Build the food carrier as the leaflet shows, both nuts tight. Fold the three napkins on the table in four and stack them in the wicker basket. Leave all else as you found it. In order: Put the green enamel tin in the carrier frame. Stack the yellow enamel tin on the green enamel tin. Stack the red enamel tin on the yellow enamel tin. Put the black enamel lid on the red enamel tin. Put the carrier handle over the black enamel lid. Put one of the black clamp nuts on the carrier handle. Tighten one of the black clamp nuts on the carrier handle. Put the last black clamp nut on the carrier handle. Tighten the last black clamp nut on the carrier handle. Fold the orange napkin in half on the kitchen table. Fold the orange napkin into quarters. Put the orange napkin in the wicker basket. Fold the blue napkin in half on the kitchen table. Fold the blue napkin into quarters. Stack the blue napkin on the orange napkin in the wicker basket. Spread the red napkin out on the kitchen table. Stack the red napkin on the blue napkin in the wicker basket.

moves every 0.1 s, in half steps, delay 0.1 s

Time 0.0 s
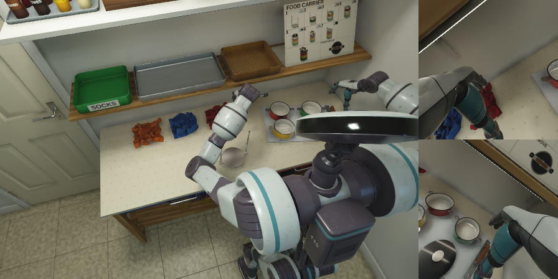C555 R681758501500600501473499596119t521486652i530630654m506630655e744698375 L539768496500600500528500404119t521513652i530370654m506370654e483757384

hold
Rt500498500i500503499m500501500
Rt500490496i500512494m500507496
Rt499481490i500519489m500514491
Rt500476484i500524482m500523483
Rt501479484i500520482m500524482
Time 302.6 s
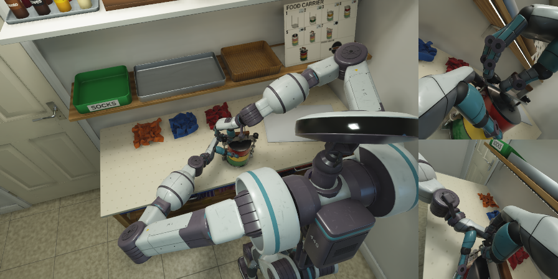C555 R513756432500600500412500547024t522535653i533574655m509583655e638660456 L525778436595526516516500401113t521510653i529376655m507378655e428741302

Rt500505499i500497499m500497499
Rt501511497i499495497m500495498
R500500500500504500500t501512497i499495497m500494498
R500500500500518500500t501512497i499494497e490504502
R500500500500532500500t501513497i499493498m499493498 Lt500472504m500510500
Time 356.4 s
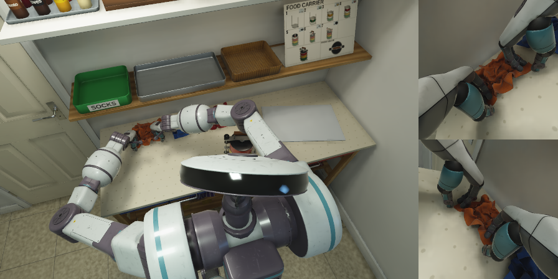C555 R415806470499600501429499570016t522541653i530579655m506575655e536704423 L379806455500600500519500402014t521459653i530423655m506425654e365732317

Rt500503500m500495500 Lt500495500i500507499m500505500
Rt500504500m500495500 Lt500495500i500509499m500506500
Rt500505500m500494500 Lt500495500i500509499m500506500
Rm500499499 Lt500495500m500506500
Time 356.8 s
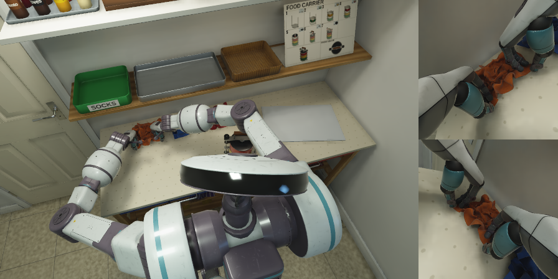C555 R415806470499600501429499570009t522545653i530578655m506570655e535704423 L378806455500600501519500402003t522453654i530429655m506431655e365732317

Rt499504500i500501500 Lt500495500i500509499m500506500
Rt499504500m500501499 Lt500494500i500508499m500505500
Rt499505500 Lt500493498i500507498m500502499
Rt500505500 Lt501483494i499513495m500506497
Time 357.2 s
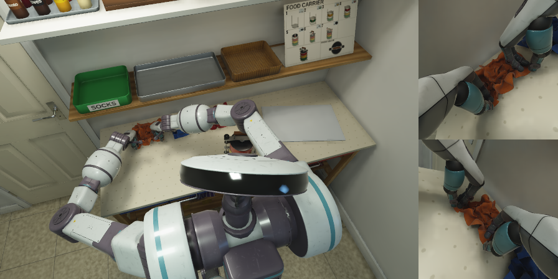C555 R415806470500600501429499570005t522549654i530578655m506569654e535704423 L378806455500600500519500402000t522449654i530435656m506437655e365732317

Rt500503499i500498500m500499500 Lt503473489i498520492m501509495
Rt501511496i500493498m500496499 Lt504471488i498520491m501510495
Rt502521491i500487496m501493497
Rt503524489i500484494m501492496
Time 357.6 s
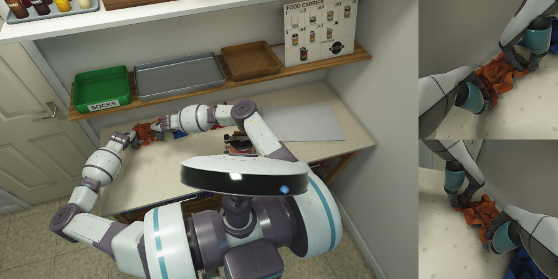C555 R416806470500600500429500570000t522553653i530577654m506569654e535704423 L379806455500600500519500402000t519449654i527437655m506440654e365732317

Lt504471488i496515493
Rt501518492i499489496 Li495512494
hold
Li494509496
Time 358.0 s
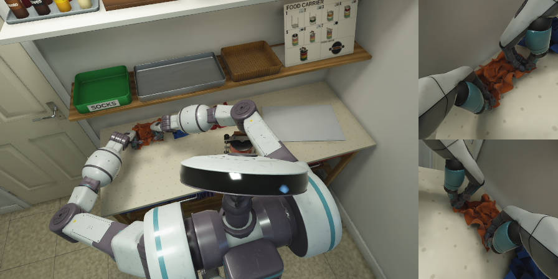C555 R416806470500600500429500570000t523560651i530572653m506567653e535704423 L378806455500600500519500402000t520447653i535445652m506441654e365732317

hold
Li495510495
Li497513494
hold
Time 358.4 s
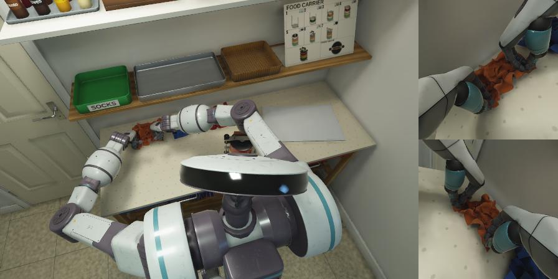C555 R416806470500600500429500570000t523560651i530573653m506567653e535704423 L379806455500600500519500402000t518446653i531442653m505439654e365732317

Li498515493
R500498500 L500500500
R501490497 L499492498
R505482496 L498482494
R510478492e513478508 L498476488i496513494
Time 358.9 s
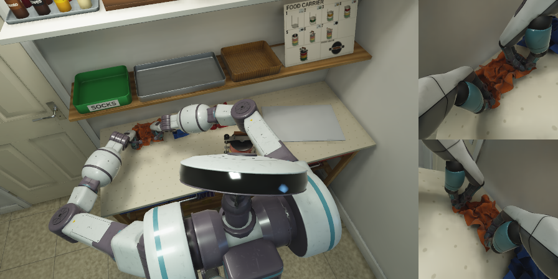C555 R416805470500600500428500570000t522560651i530573653m506567653e536704423 L378806455500600500519500402000t519445653i533443653m505439654e365732317

R510482492 L500480487
hold
hold
R497504499 Lt503503500i497494501m500497500
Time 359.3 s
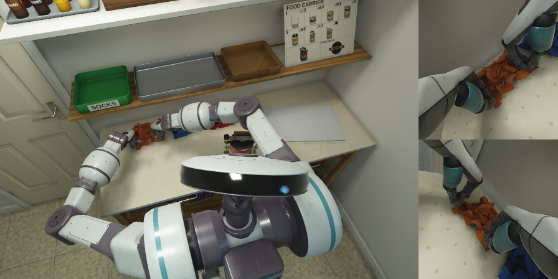C555 R417802468500600501429499570000t522560651i530573653m506567653e538701424 L378801453500600500519500402000t519445653i533442653m505439654e363730315

hold
hold
Lt503500499i500498500
hold
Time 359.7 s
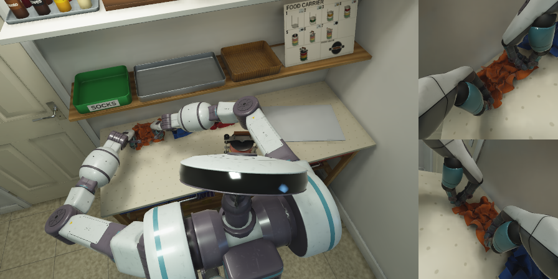C555 R417802468500600500429500570000t522560651i530573653m506567653e538701424 L378802453500600500519500402000t518447652i530438654m505436654e363730315

Li501499500
Lt502499500
R498502501
hold
hold
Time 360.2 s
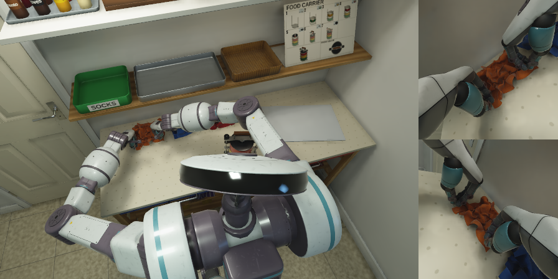C555 R417802468500600500429500570000t522560651i530573653m506567653e538701424 L378802453500600500519500402000t519447652i531436654m505436654e363730315

hold
R499500503501500502500t501513494i500491497m500495498 L501500504503500501500t501502500i500498500m500498500
R496500506503500503500t500495500i500500499m500506500 L503500508505500502500t501512501i501489502m500491501
R493500511506500506500t500481502i500511501m500517501 L505498513509500501500t502519501i501482502m499476503
R491500516507500508500t500475503i500515502m500516501 L508498516511500500500t501524500i500478500m500483500
